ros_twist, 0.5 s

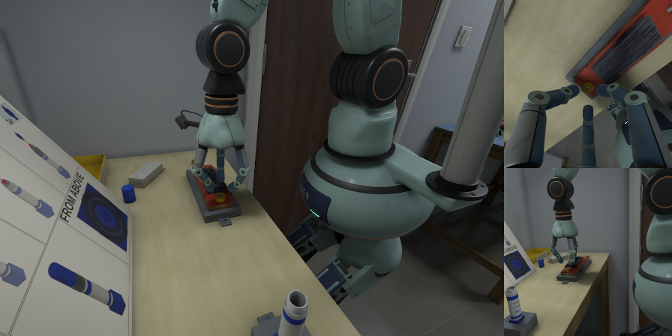R 287 37 79, 0 0 -100, -93 -37 0, 32, tips 0 -24 146, 21 12 146, -21 12 147. Base. Camera 360 469 337, -27 -85 -45, -96 27 7

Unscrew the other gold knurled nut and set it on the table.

twist: {linear: {x: 0.002, y: 0.000, z: -0.035}, angular: {x: 0.00, y: 0.00, z: 0.00}}
gripper: {position: 0.025}
thumb: {thumb_x: 0.000, thumb_y: 0.005, thumb_z: -0.001}
index: {index_x: -0.009, index_y: -0.003, index_z: -0.004}
middle: {middle_x: 0.009, middle_y: -0.006, middle_z: -0.004}
cmd_vel: {linear: {x: 0.000, y: 0.000}, angular: {z: 0.000}}
